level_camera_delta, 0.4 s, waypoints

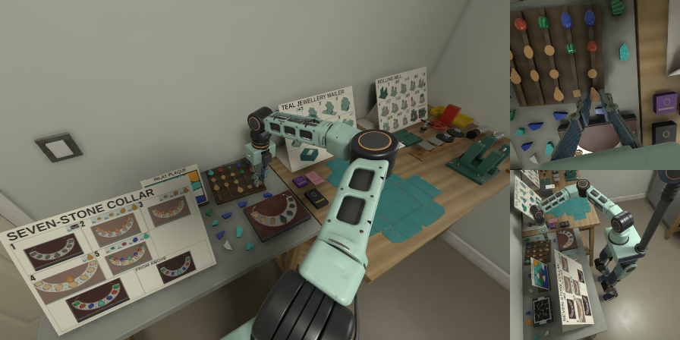R 19 647 632, 0 100 1, 84 0 55, 22. Base. Head -29 43. Camera 1557, 0 68 73, 100 0 0

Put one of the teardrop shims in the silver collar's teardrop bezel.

R524479448500503500499 B500500500
